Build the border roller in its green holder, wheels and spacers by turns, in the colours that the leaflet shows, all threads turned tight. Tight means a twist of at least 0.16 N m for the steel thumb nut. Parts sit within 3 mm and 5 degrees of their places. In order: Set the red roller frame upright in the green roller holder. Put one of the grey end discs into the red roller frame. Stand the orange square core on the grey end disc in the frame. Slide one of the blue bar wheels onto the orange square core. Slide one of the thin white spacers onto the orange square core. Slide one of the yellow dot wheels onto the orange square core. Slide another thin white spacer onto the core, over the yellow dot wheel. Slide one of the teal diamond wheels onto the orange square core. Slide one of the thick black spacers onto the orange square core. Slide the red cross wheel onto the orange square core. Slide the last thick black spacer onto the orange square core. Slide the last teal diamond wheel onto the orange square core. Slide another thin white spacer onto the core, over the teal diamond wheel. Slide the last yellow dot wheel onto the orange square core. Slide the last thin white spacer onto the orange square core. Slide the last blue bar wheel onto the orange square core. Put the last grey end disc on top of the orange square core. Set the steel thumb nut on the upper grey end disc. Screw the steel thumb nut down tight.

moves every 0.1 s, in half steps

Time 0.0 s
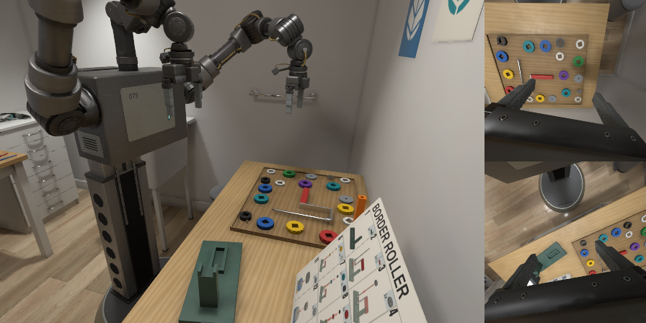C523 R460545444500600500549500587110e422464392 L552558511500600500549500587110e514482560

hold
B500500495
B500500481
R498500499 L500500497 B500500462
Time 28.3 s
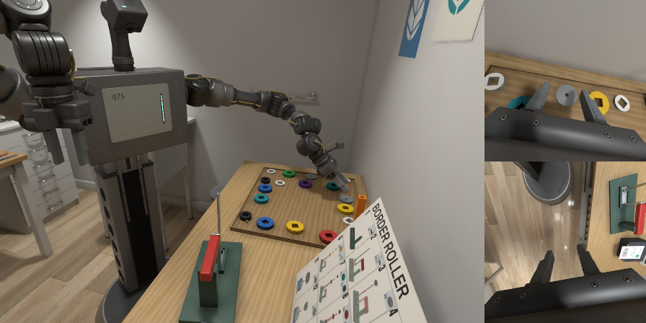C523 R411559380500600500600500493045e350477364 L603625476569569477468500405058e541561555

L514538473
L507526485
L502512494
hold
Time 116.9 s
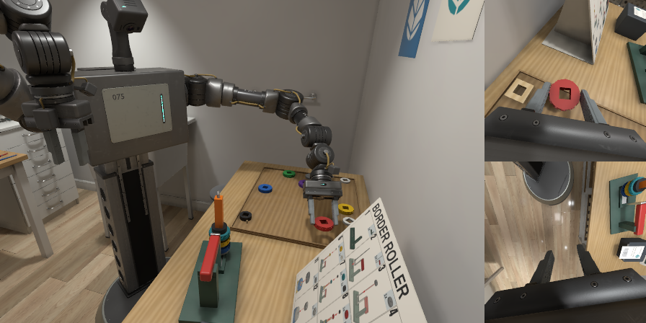C523 R411559380500600500600500493045e350477364 L561620413495568427400500507057e549553522

L398430476
L397430475500506500500e503464487
L397430475499506502500e502462478
L397430475500506500500
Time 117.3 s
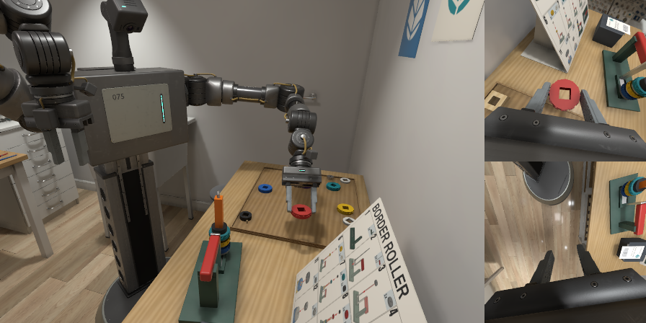C523 R411559380500600500600500493045e350477364 L544608409493568427400501510057e549547521

L395430476502506501500
L397432475502506501500
L397430475500506500500
L397430475500506500500
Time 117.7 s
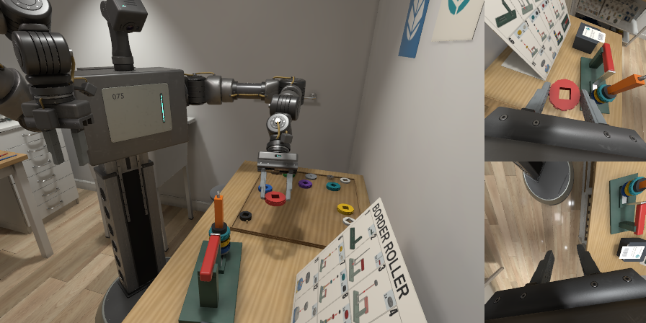C523 R411559380500600500600500493045e350477364 L522593404490568428401500514057e549539513

L398430476500506500500e489444441
L397434475
L398446476500504500500
L401462476500504500500
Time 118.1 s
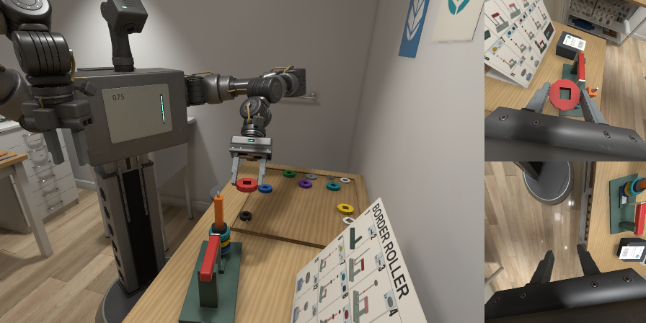C523 R411559380500600500600500493045e350477364 L502581399488568428401500516057e546529500

L414486481
L430504484
L452512489
L469510493
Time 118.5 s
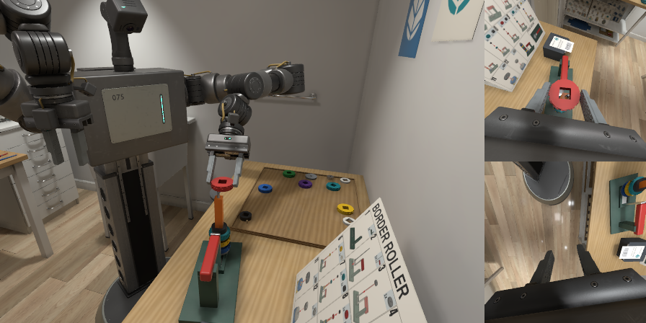C523 R410559380500600500600500493045e350477364 L488580396487568428402500518057e542526489

L486506499
hold
L500500500
hold
hold
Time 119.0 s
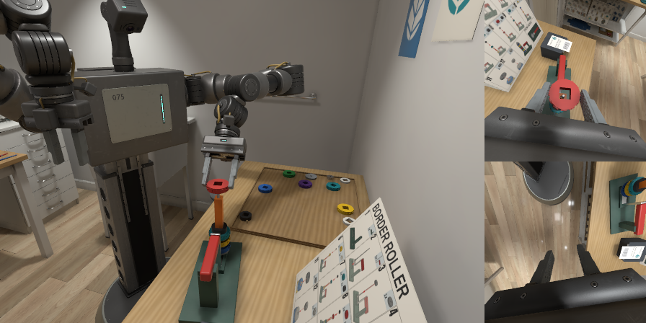C523 R411559380500600500600500493045e350477364 L487581396487568428402500518057e541527487

hold
L500514500
L500528500
L502534501
L502528501
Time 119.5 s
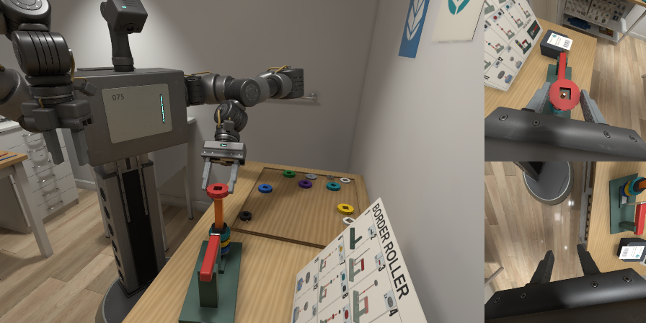C523 R410559380500600500600500493045e350477364 L487585396487568428402500518057e541530487

L500520500
L500514500
hold
L500502500
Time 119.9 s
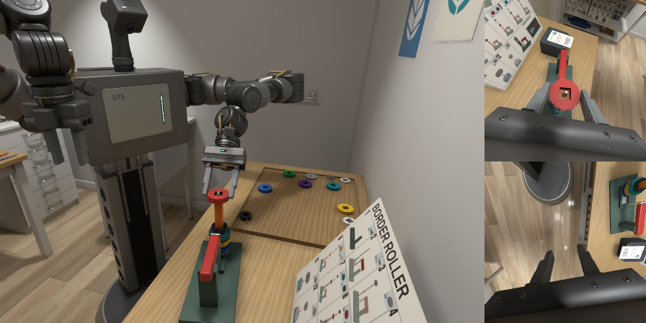C523 R410559380500600500600500493045e350477364 L487588395487568428402500518057e542533487

hold
hold
L500516500e502506504
L500536500
L500556500
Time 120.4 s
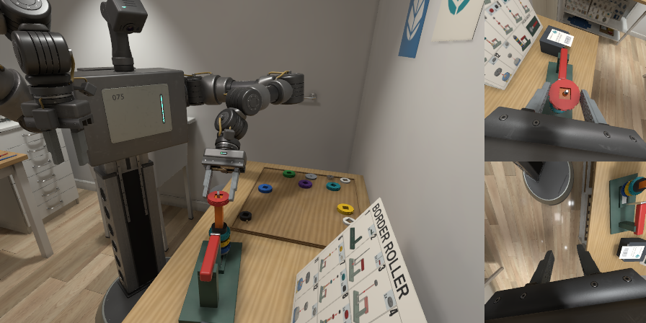C523 R410559380500600500600500493045e350477364 L487591395487568428402500518057e542534487

L499566502
L502564501
L500560503
L499548502
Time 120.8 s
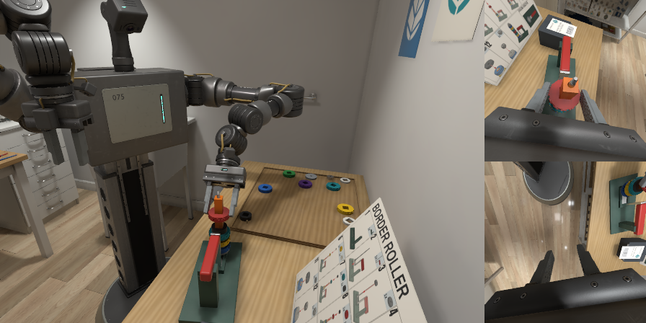C523 R411559380500600500600500493045e350477364 L487603395487568428402500518057e542545487

L499538502
L500526500
L500516500
L500508500
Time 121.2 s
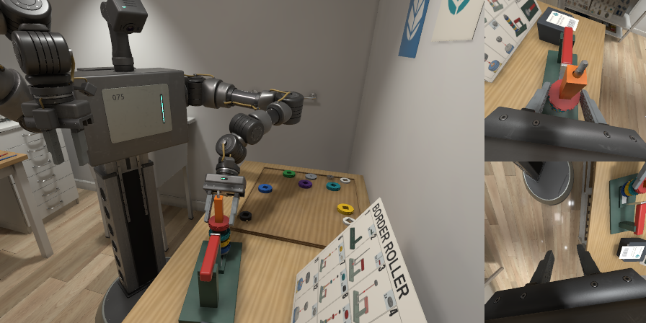C523 R411559380500600500600500493045e350477364 L487609396487568428402500518057e542550488

hold
hold
hold
L500500500502500501510
L500500500502500501508
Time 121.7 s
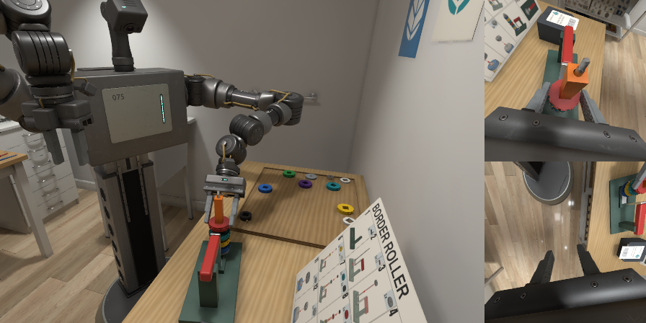C523 R411559380500600500600500493045e350477364 L487609396487568428402500518059e542551488

hold
hold
L501496511
L505490532
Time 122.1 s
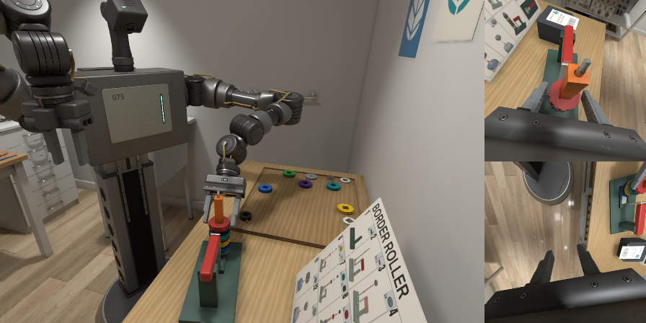C523 R411559380500600500600500493045e350477364 L487609396487569429402499518065e542550488

L513488560498502499500
L521490587500504500500e530488587
L530506602500510500493e531502616
L539524607500518500500
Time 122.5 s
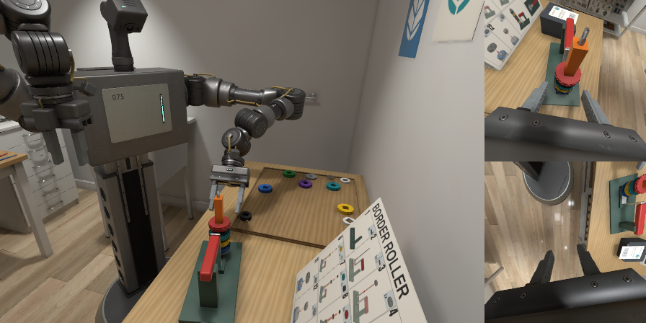C523 R410559380500600500600500493045e350477364 L490607410485568429402500520065e547549502

L544544604500522500487
L547548601499524502500
L545552596499522502497
L541552588500520500500
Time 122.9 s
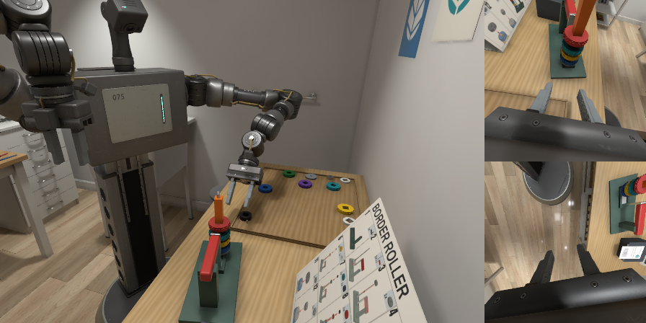C523 R411559380500600500600500493045e350477364 L499616430475568431406500534048e548555530

L533552573500514500500
L524552553
L515544535
L509532520
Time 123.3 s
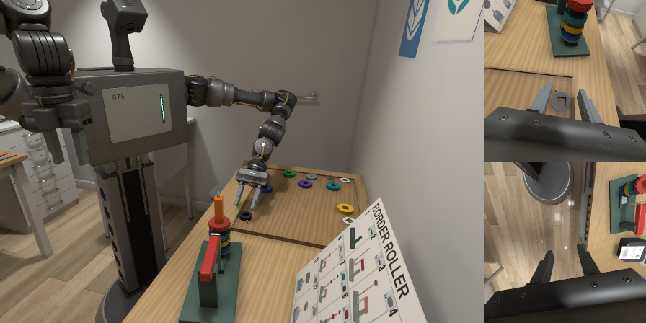C523 R411559380500600500600500493045e350477364 L504626441471568433408500540048e545559544

L505518512e498498509
Le500496500
hold
hold
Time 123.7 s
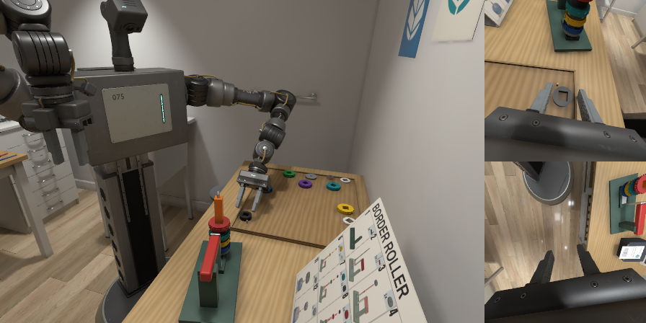C523 R411559380500600500600500493045e350477364 L505628443471568433408500540048e545559545

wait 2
L498514499
L500528497500502500500
L498532499
L501522498
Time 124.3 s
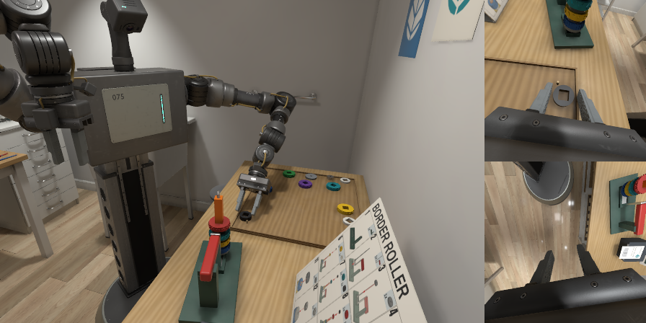C523 R410559380500600500600500493045e350477364 L505631442470568433409500541048e545561544

L500512500
hold
L497502500
hold
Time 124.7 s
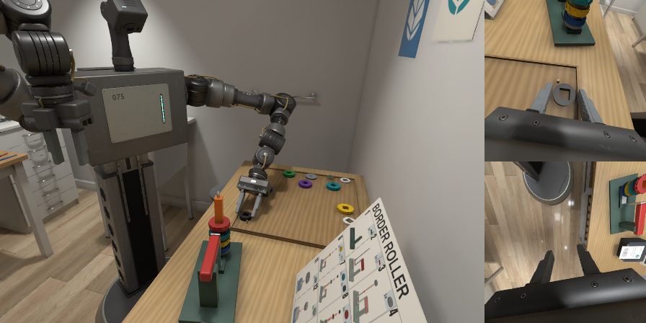C523 R411559380500600500600500493045e350477364 L504634442470568433409500541048e545562544

L500500500500500500460
L500500500500500500460
L500500500500500500460
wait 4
L500500500500500500460
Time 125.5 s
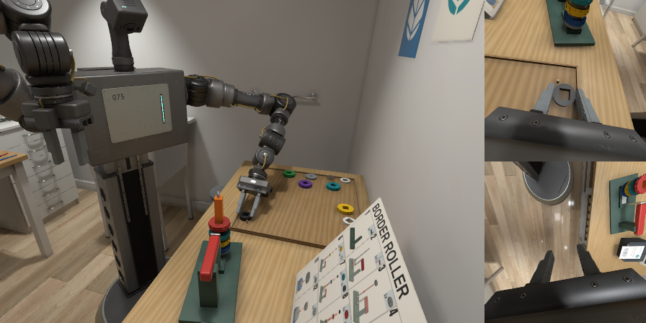C523 R411559380500600500600500493045e350477364 L504634442470568433409500541040e545562543

L500500500500500500490
L500500500500500500490
L500488500500500500490
L500466500
L498438490500498500500
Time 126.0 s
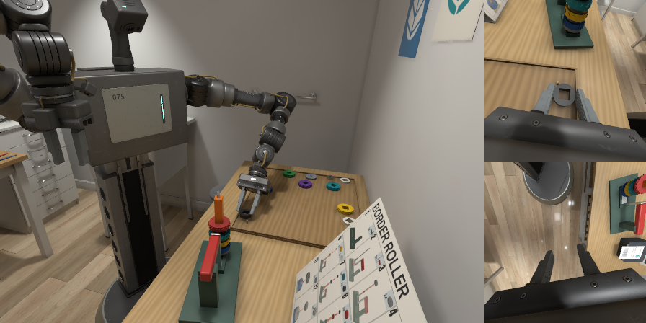C523 R411559380500600500600500493045e350477364 L505630442470568433409500541040e545561544

L490414474500494500500
L483400455500490500500
L477400440501486498500
L475402430501484498500e520446413
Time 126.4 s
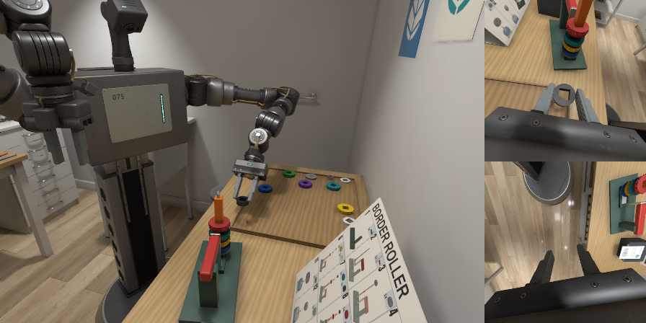C523 R411559380500600500600500493045e350477364 L501612433475568431406500534040e547554538

L473402426500484500500e514436401
L472402427500484500500e507426394
L473404429500484500500e502420390
L472404430500482500500e491410391
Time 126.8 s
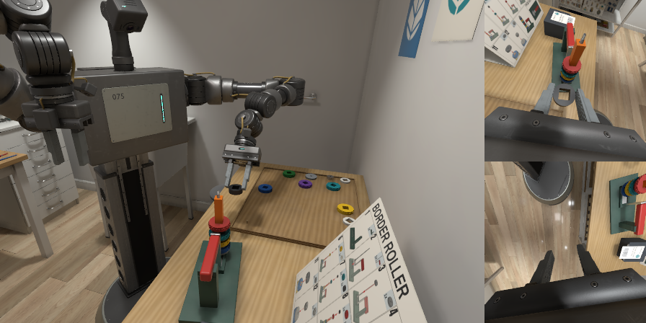C523 R411559380500600500600500493045e350477364 L496594420483568429403500524040e549541518

L473404429500482500500e481402397
L471412425500484500500
L470430423500486500500
L470458426500490500500
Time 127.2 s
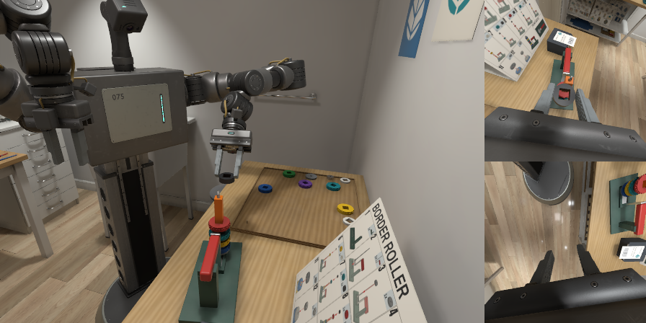C523 R410559380500600500600500493045e350477364 L491578405490568428401500514040e545524499

L474488434
L481508448
L487512466
L492508481
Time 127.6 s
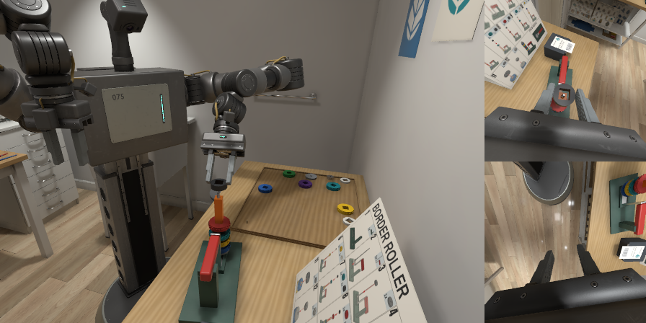C523 R411559380500600500600500493045e350477364 L487579397491568428401500512040e540522487

hold
L498500499
hold
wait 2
L500514500
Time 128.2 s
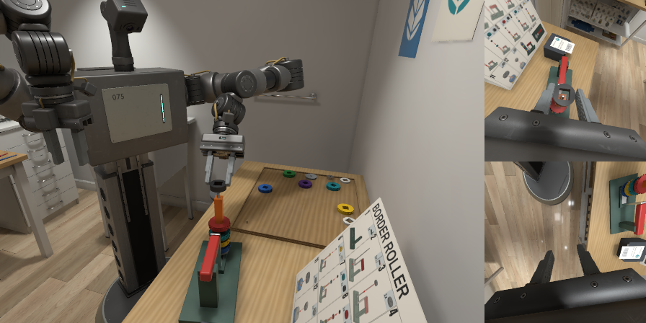C523 R411559380500600500600500493045e350477364 L487579396491568427401500512040e540523486

L500528500
L500534500
L500528500
L500520500
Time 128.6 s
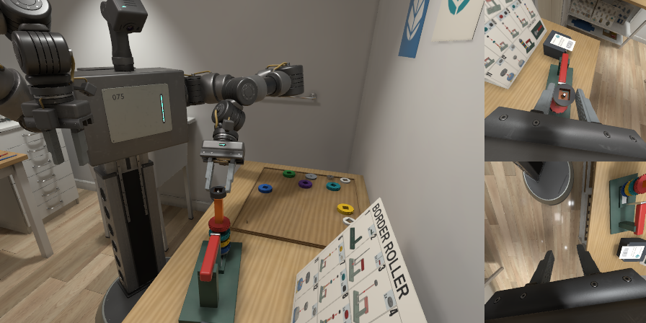C523 R411559380500600500600500493045e350477364 L487584395491568427401500513040e540527485

L500514500
L500508500
hold
hold
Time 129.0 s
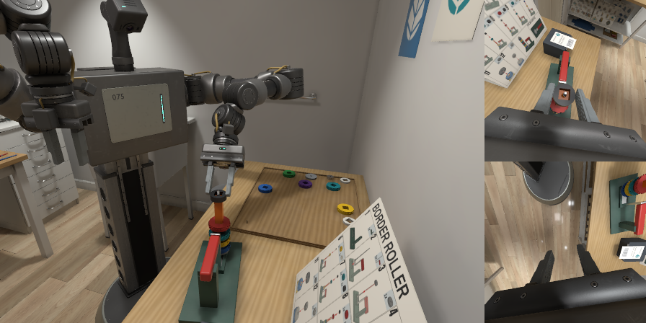C523 R410559380500600500600500493045e350477364 L487586395491568427401500513040e541529485

hold
L499518502e500508497
L499540502e503526500
L500562500
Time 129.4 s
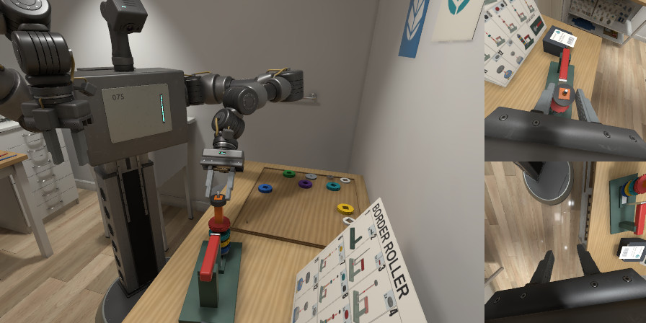C523 R410559380500600500600500493045e350477364 L486591396491568428401500513040e541531485

L500568500
L502560501
L500548503
L500534500
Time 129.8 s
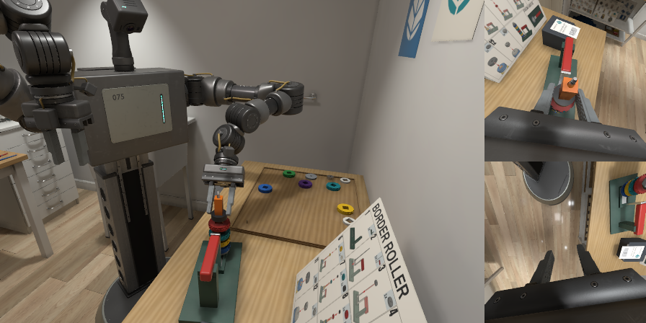C523 R411559380500600500600500493045e350477364 L487602396491568427401500513040e542541485

L500522500
L500510500
hold
hold
L500500500500500500510
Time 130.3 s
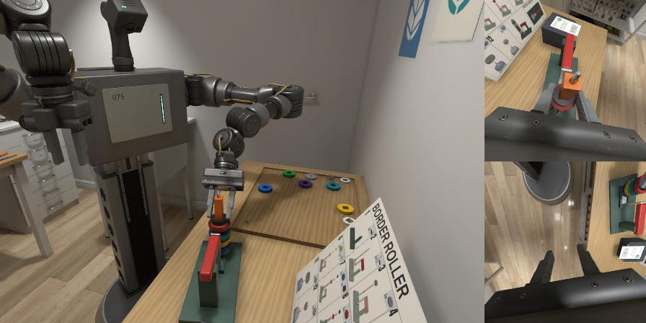C523 R411559380500600500600500493045e350477364 L487604396491568427401500513040e542544485

L500500500500500500509
hold
hold
L499498504
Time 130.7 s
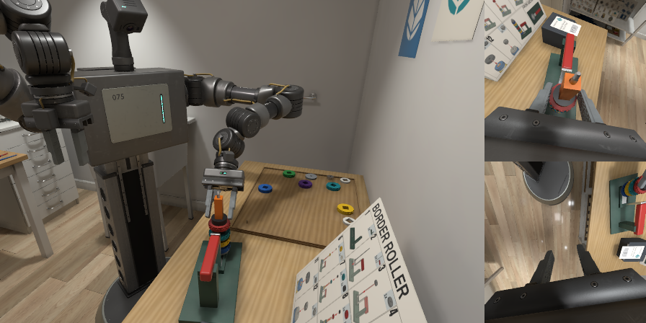C523 R411559380500600500600500493045e350477364 L487604395491568427401500513049e542544485

L501494521
L507488542
L521484569
L537484587
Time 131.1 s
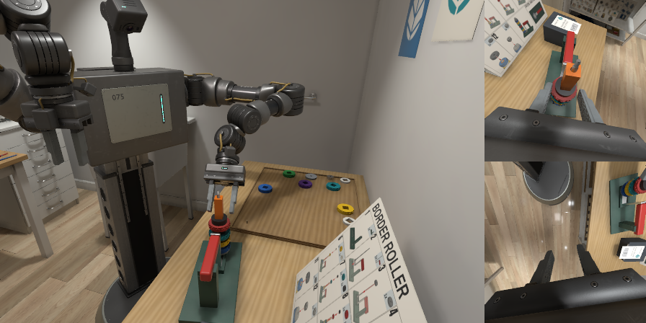C523 R410559380500600500600500493045e350477364 L488602402491568427401500512049e544543491

L559496592e532498622
L578510585500502500503
L590518576
L592520573500502500504
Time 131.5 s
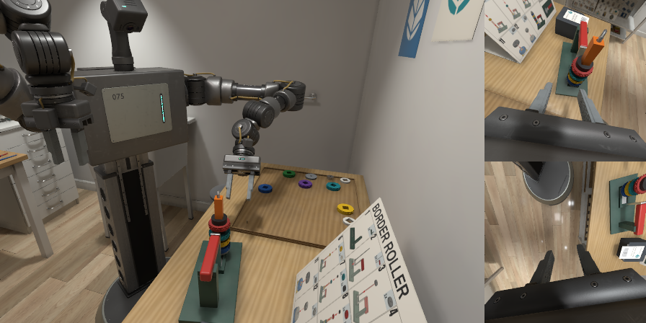C523 R410559380500600500600500493045e350477364 L499602417491568427401500513049e549545516

L591518575
L593518576
L591516575e482500617
L591518575500500500503e478494606
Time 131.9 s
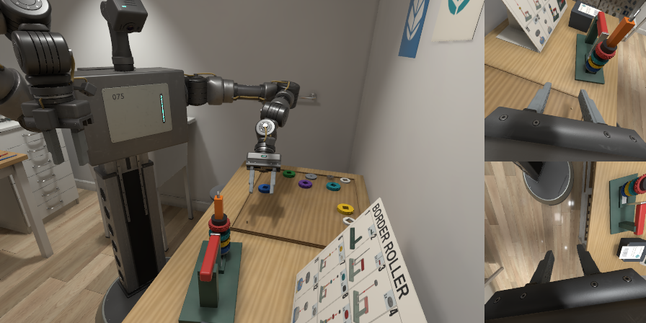C523 R411559380500600500600500493045e350477364 L519606433490568427401500514053e547547541

L592518573
L594520575
L592518573
L593520576
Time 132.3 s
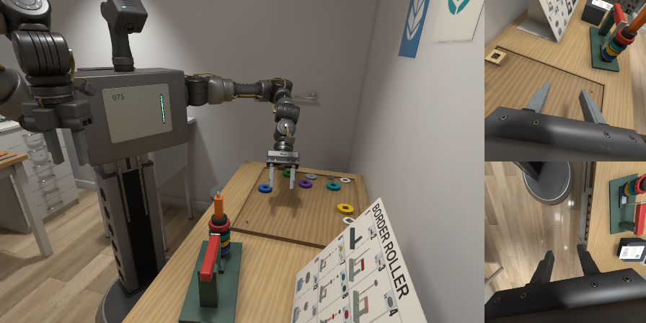C523 R411559380500600500600500493045e350477364 L537610447490568427401500514056e542547558

L591518575
L591518575500502500503
L590518574
L592518573500500500505
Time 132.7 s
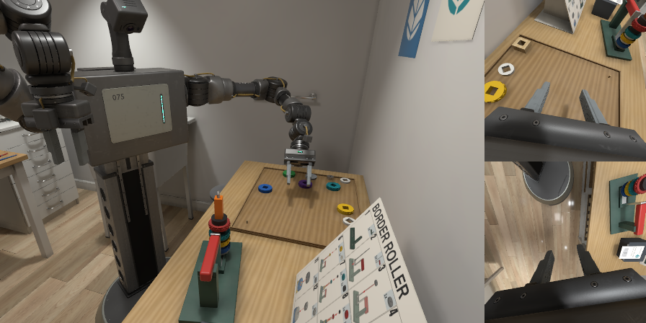C523 R411559380500600500600500493045e350477364 L554613461489568427401500515059e538546567

L592518573
L592518573
L591518575501500498500
L591520575e505494491
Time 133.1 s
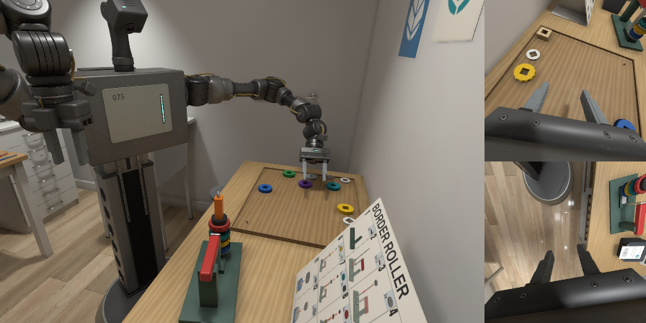C523 R411559380500600500600500493045e350477364 L572617476489568427401500514061e537547570

L591520575e512498482
L591520572500500500503
L582526567
L571534558
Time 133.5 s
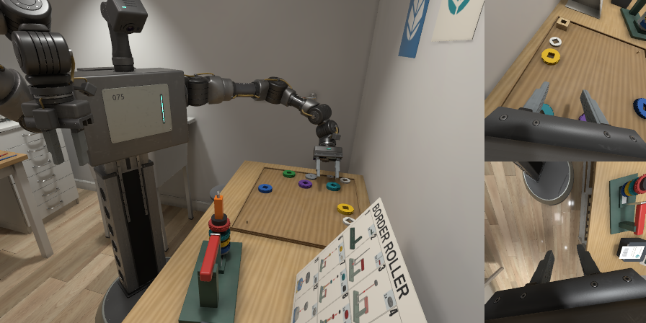C523 R410559380500600500600500493045e350477364 L587620488489568427401500515061e539547565

L554542544
L537544530
L520536519
L513524513501500498500
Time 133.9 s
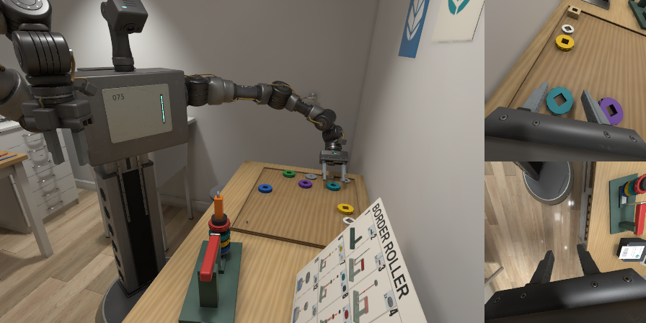C523 R411559380500600500600500493045e350477364 L597628496489568427401500515064e542551557

L506512505
hold
hold
hold
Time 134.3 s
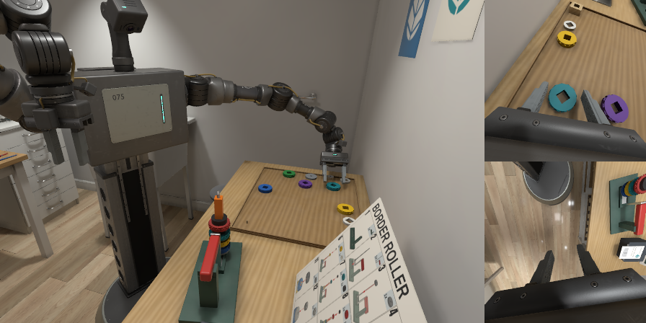C523 R411559380500600500600500493045e350477364 L598630497489568428401500515064e543552556

L500498500
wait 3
L500514500
L502526501
L502530501
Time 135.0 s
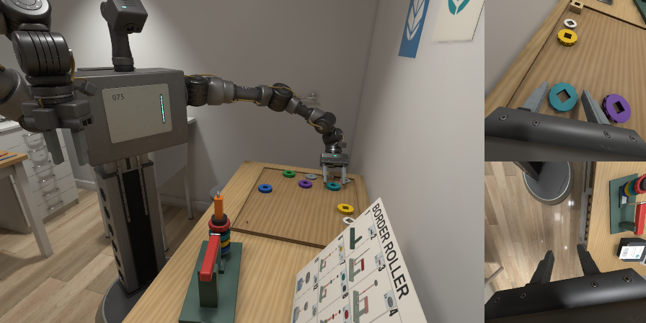C523 R410559380500600500600500493045e350477364 L598631497489568428401500515064e543554555

L502520501
L499510502
L499504502
hold
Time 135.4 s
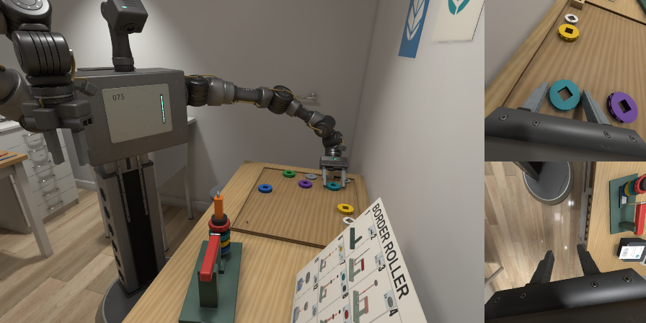C523 R411559380500600500600500493045e350477364 L598635497489568428401500515064e543555555

hold
hold
L500500500500500500460
L500500500500500500460
L500500500500500500460
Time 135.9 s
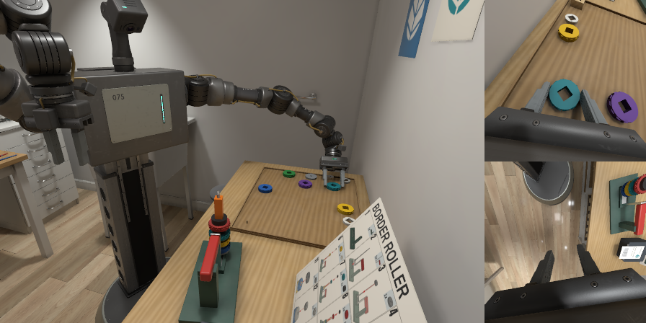C523 R411559380500600500600500493045e350477364 L598635497489568428401500515057e543556554

L500500500500500500490
L498488499500500500490
L498466499500500500490
L486442489500502500500
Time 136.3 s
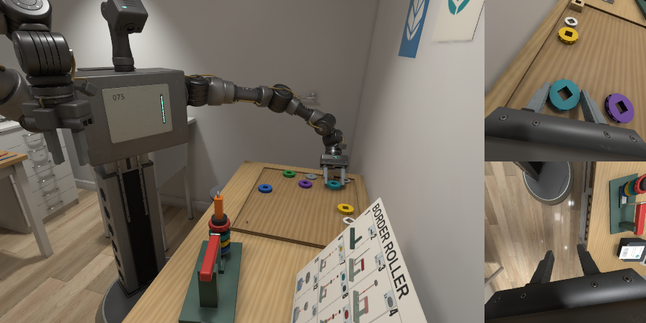C523 R411559380500600500600500493045e350477364 L598631497489568428401500515057e543554555

L463430470500508500500
L438432444500512500500
L422442428499516502500
L413452421499518502500
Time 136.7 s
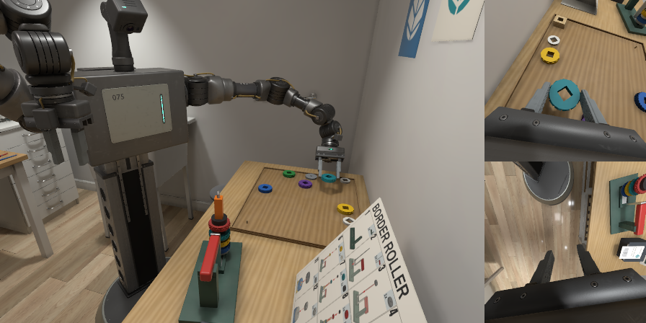C523 R410559380500600500600500493045e350477364 L586619487484568429403500522057e541547562

L411458419499518502500
L411460419500518500500
L410458421500518500500
L411456419500518500500
